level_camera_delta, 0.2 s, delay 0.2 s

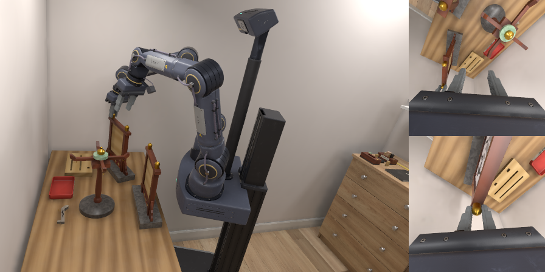R -359 542 1348, -18 98 8, -47 -1 -88, 19. L -249 395 1075, -28 95 12, -60 -8 -80, 45. Base. Camera 817, 8 39 92, 98 -20 0

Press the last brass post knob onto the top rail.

R501515499500500499481 L500500500 B500500500
